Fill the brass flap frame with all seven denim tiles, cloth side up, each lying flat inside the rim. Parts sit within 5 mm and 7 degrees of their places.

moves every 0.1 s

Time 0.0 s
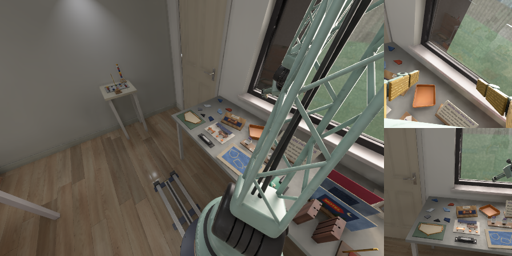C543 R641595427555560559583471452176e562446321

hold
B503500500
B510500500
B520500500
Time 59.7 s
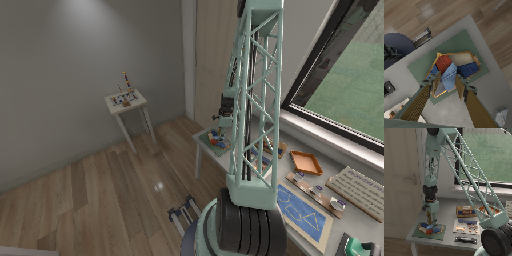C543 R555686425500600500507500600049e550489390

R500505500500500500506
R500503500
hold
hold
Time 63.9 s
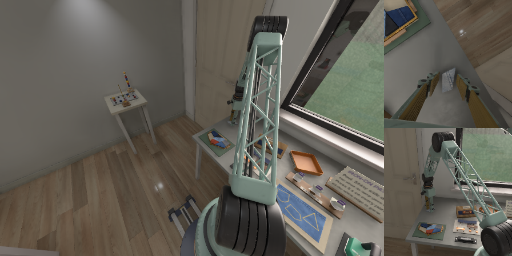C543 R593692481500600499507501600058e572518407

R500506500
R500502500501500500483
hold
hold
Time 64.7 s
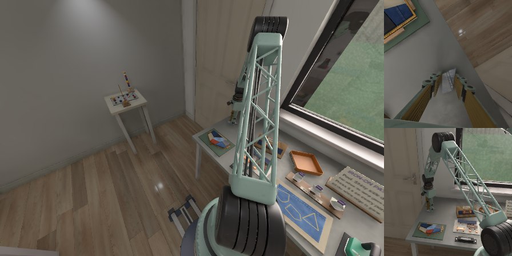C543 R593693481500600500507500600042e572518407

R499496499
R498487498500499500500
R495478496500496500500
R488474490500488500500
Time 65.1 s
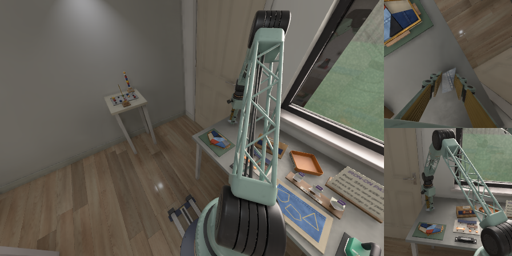C543 R592686480500600501503499600042e571514405

R480477481499480500500
R470485472499471500500
R463493466499464500500
R458499462499459500500
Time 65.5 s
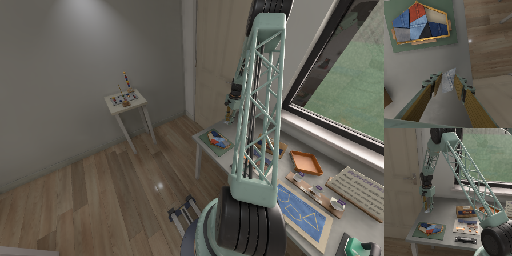C543 R579681468500600502460499592042e564503399

R457500461499457500500
R456500460498457500500
R456500461498458500500
R456500461498457501500
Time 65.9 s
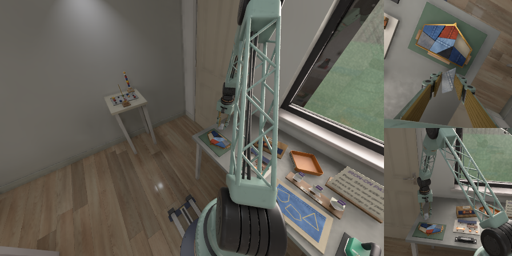C543 R563681454501600502418500558042e553494394

R457500460498458501500
R460500462497460501500
R463501466497463501500
R471504474498471501500
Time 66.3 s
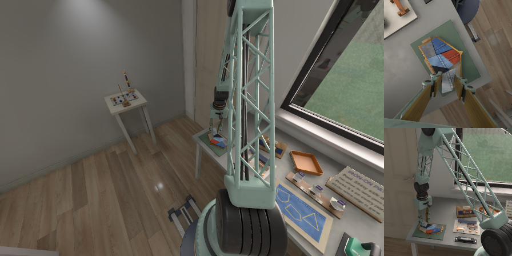C543 R545681437501600501400501497042e542488390

R480508482498480501500
R489510490498490501500
R495511496499496501500
R499507499
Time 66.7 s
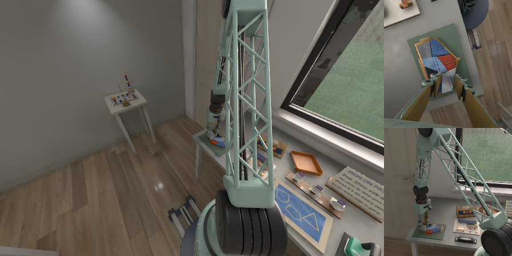C543 R540685433501600501401501483042e538489392

R500504500
hold
hold
hold
R500501501
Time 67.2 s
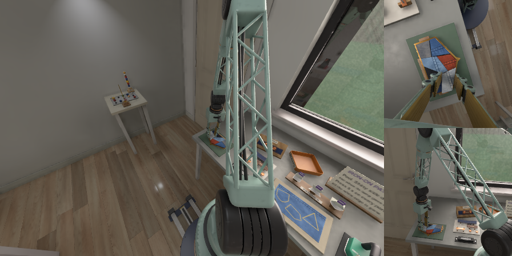C543 R540686433500600500401500483042e539490392

R500503501499499500500
R500504501
R499505500500499500506
hold
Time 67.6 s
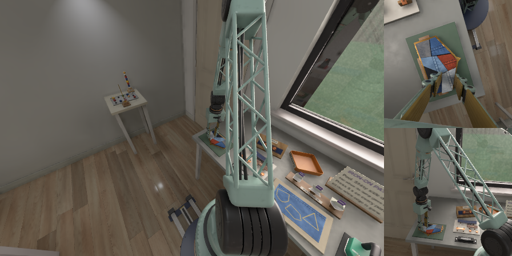C543 R540687433500600500402500482042e539491393

hold
hold
hold
hold
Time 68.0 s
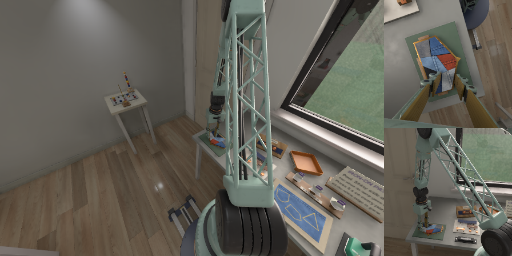C543 R540687433500600500402500482048e538492394

hold
hold
R500499500
R500496500
R500488499
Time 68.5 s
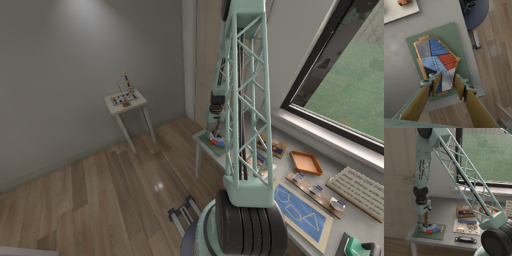C543 R540686433500600500402500482048e538491393

R501478497501500500540
R501468493505500500540
R501461489508500500540
R500460482512500500540
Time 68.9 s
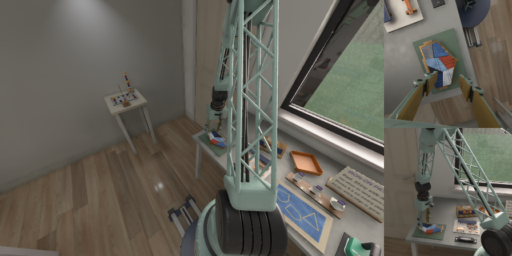C543 R540672430500600509402502482080e538480383

R501464478516500499540
R501475476517500499540
R501485477515501499540
R501495484511500500534
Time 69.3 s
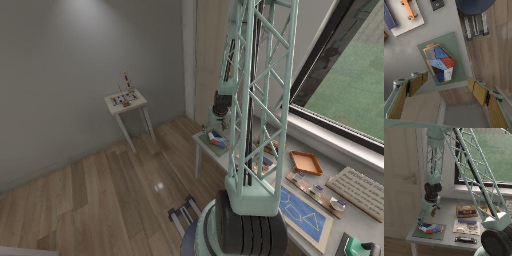C543 R541663420502595532402507484137e538468368

R500498489507500500500
R500500495
R500501498
hold
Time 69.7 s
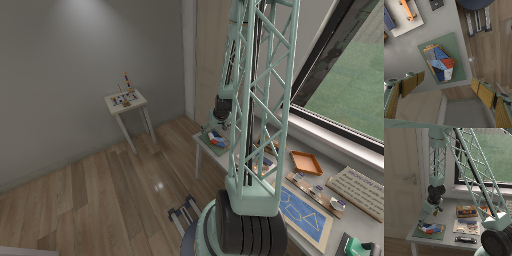C543 R541663418501593536402508484150e539468367

hold
hold
hold
hold
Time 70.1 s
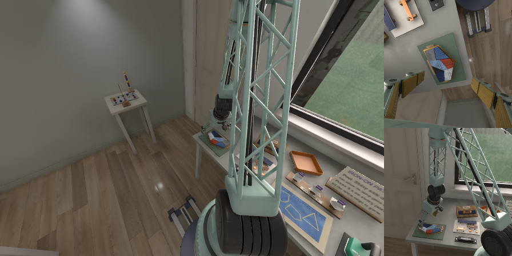C543 R541663419501594535402508484150e539467367

hold
hold
hold
hold
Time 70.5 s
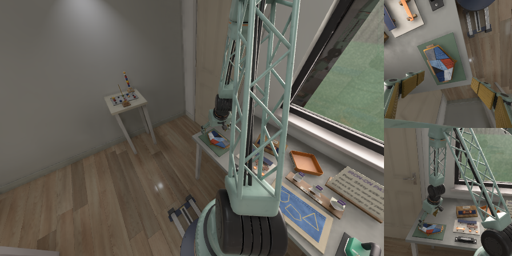C543 R541663419501594535402508484150e539468367

hold
hold
hold
hold
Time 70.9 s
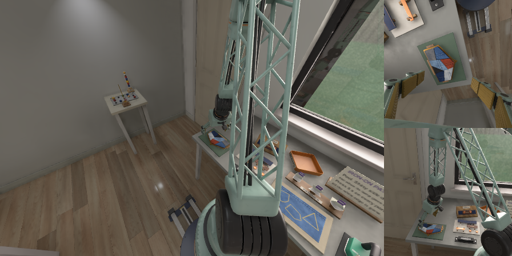C543 R541663419501594535402508484150e539468367

done
